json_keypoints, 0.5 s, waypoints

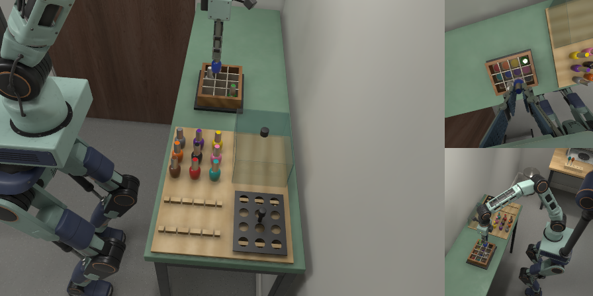R 466 266 177, 0 0 -100, -1 -100 0, 16. Camera 482 -634 779, 2 65 -76, 100 5 7
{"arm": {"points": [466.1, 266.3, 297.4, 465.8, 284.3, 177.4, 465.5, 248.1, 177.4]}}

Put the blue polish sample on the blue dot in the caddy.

{"arm": {"points": [483.5, 305.8, 285.8, 483.9, 316.8, 165.9, 483.6, 296.4, 165.7]}}
